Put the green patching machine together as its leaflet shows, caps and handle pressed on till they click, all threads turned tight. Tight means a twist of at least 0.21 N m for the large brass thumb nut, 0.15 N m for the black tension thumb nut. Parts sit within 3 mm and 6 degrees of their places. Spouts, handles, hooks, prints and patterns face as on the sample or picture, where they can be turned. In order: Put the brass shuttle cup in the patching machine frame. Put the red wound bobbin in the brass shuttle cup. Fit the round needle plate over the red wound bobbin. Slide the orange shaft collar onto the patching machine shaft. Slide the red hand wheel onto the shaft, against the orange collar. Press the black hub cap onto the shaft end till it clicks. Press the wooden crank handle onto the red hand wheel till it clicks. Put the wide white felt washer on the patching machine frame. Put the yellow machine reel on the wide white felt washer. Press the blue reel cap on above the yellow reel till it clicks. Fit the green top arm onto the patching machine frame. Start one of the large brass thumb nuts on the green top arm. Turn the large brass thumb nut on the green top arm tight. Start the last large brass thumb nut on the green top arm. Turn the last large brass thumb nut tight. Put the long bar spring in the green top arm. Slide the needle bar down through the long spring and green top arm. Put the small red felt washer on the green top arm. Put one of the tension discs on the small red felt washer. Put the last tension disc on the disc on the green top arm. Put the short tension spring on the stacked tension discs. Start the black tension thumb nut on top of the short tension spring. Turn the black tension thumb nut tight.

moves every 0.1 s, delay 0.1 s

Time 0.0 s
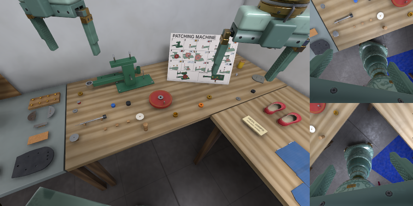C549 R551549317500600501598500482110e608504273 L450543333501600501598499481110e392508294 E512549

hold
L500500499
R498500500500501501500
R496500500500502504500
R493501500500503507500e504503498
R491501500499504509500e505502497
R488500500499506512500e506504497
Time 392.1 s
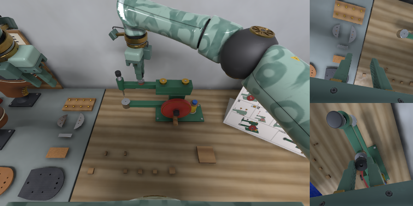C552 R486587352500600500539500592023e545535310 L417574326500598521600499502037e369533262 E500552

R499500500500555501500
R499500500500555501500
R499500500500555500500
R499500500500555500500
R499500500500554501500
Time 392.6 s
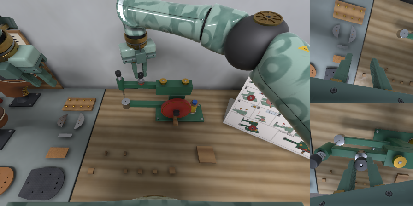C552 R486587352500600500599500516023e545531310 L417574326500598521600499502037e370533262 E500552

R499500500500555500500e498488497
R499500500500555500500
R499500500500555500500
R500500500500551500511
R500500500500533500500
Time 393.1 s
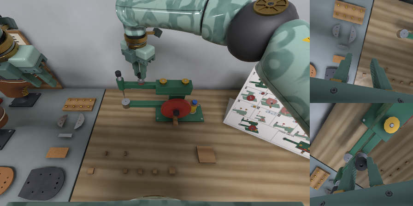C552 R486588352500600500567500426028e543525309 L417574326500598521600499502037e370533262 E500552

R500499500501509500500
R500499500501479500500
R501499499500455500500e502506502
R501500500500444500500
R500500500500443500500
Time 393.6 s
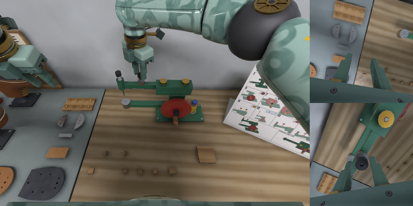C552 R486588352500600500582500443034e544527309 L417574326500598521600499502037e370533262 E500552

R500499500500443500500
R500500499500443500500
R501500499500443500500
R500500499500443500500
R500500500500443500500e500508500
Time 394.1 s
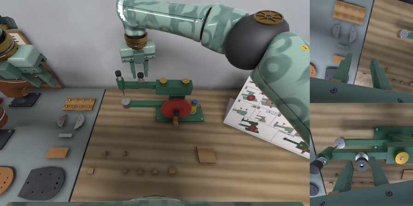C552 R486588352500600500591500542034e545534310 L417574326500598521600499502037e370533261 E500552

R500500500500443500500
R500499499500443500500
R500500499500443500500
R500500499501443500500
R500500500501443500500
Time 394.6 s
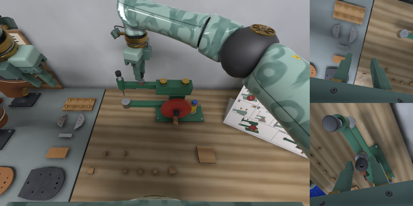C552 R486588352500600500509500600034e545539310 L417574326500598521600499502037e370533261 E500552

R501499500500443500500
R500500499500443500500
R500500499500443500500
R500500499500443500500
R500499500501443500500
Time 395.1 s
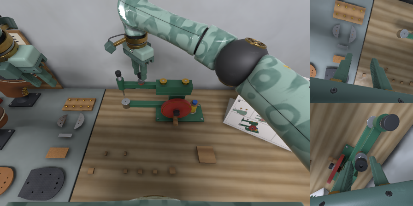C552 R486588352500600500418500557034e544544310 L417574326500598521600499502037e370533261 E500552

R500500500501444500500
R501500500500444500500
R501500499500443500500
R500499499500443500500
R500500499500443500500
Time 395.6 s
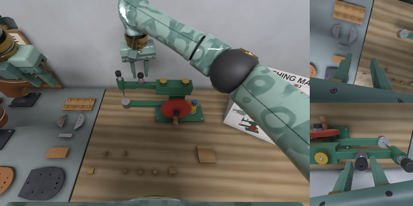C552 R486588352500600500409500459034e542548309 L417574326500598521600499502037e370533261 E500552

R500500499500443500500e497504499
R500500500500447500500
R500499500500466500500
hold
hold
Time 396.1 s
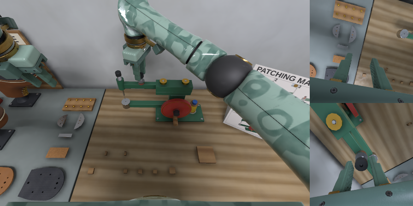C552 R486588352500600500469500405034e541550308 L417574326500598521600499502037e370533261 E500552

R500499500501500500467
hold
hold
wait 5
R501499499
hold
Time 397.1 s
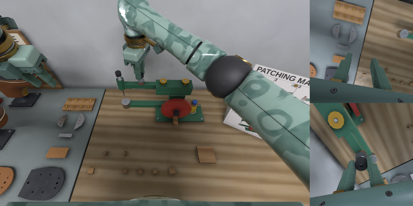C552 R486588352500600500469500405024e541550308 L417574326500598521600499502037e370533261 E500552

hold
hold
R501499499500523500500
R501499499500547500500
R501499499500557500500
R501499499500557500500
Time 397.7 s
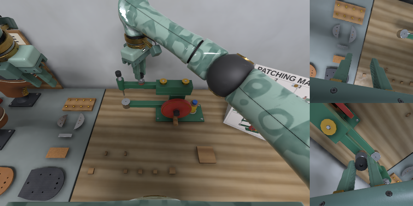C552 R486588352500600500432500427024e543549309 L417574326500598521600499502037e370533261 E500552

R501499498500557500500
R500499498500557500500
R500499498500557500500
R500499498500557500500
R500500498500558500500
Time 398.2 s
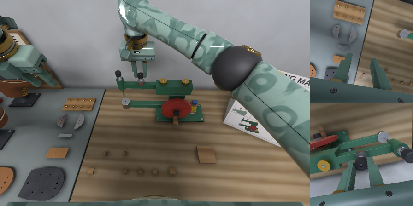C552 R486588352500600500402500521024e544545309 L417574326500598521600499502037e370533261 E500552

R500500498500558500500
R500499498500557500500
R500499499500557500500
R499500499500557500500
R499499499500557500500e501487500
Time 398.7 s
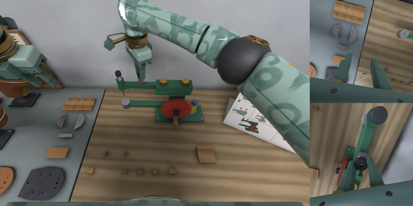C552 R486588352500600500469500595024e545540310 L417574326500598521600499502037e370533261 E500552

R499499499500557500500
R499499499500557500500
R499499499500557500500
R499499500500557500500
R499499500500557500500
